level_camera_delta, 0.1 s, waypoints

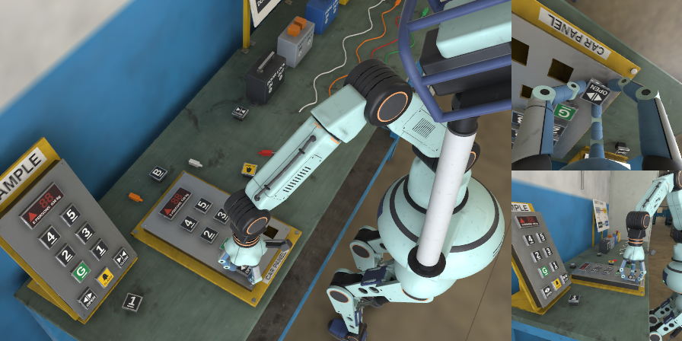R 4 1209 582, 0 100 0, -52 0 -86, 39, tips 0 -26 146, 24 13 146, -25 14 146. Base. Camera 1263, 2 81 58, 100 -2 0

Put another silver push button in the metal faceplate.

R500500500500500500486t500499500i499500500m501500500 B499500500
